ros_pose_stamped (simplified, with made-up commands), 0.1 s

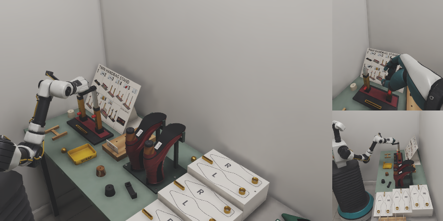R 665 -103 321, 52 41 -75, 83 -44 35, 26, tips 15 26 124, 24 67 125, 6 67 125, -10 41 63, -22 40 58. Base. Camera -579 -949 1076, 82 25 -52, 29 -96 0
pose: {position: {x: 0.6653, y: -0.1025, z: 0.3213}, orientation: {x: -0.770, y: -0.531, z: -0.354, w: 0.020}}
gripper: {position: 0.0260}
thumb: {thumb_x: 0.0152, thumb_y: 0.0261, thumb_z: 0.1243}
index: {index_x: 0.0239, index_y: 0.0669, index_z: 0.1251}
middle: {middle_x: 0.0063, middle_y: 0.0674, middle_z: 0.1254}
ring: {ring_x: -0.0104, ring_y: 0.0411, ring_z: 0.0632}
little: {little_x: -0.0219, little_y: 0.0399, little_z: 0.0577}
base: {forward: 0.0000, left: 0.0000, turn_left: 0.000}

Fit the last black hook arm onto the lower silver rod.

pose: {position: {x: 0.6653, y: -0.1026, z: 0.3212}, orientation: {x: -0.770, y: -0.531, z: -0.354, w: 0.019}}
gripper: {position: 0.0261}
thumb: {thumb_x: 0.0152, thumb_y: 0.0263, thumb_z: 0.1243}
index: {index_x: 0.0239, index_y: 0.0670, index_z: 0.1250}
middle: {middle_x: 0.0070, middle_y: 0.0671, middle_z: 0.1253}
ring: {ring_x: -0.0103, ring_y: 0.0400, ring_z: 0.0655}
little: {little_x: -0.0216, little_y: 0.0390, little_z: 0.0592}
base: {forward: 0.0003, left: 0.0000, turn_left: 0.000}
